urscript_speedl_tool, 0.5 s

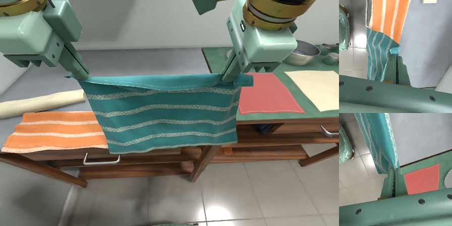R 127 176 242, -1 96 27, -5 -27 96, 2. L -175 157 227, -2 96 27, -4 -27 96, 2. Base. Head -3 52. Camera 1178, 0 79 62, 100 0 0

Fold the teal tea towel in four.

speedl(in_tool([0.000, 0.041, 0.016, 0.01, 0.00, 0.00]), a=5) # right
rq_move(248) # right
speedl(in_tool([0.000, 0.042, 0.017, 0.00, 0.00, 0.00]), a=5) # left
rq_move(248) # left
set_base([0.000, 0.000, 0.000])
set_head([0.00, 0.00])
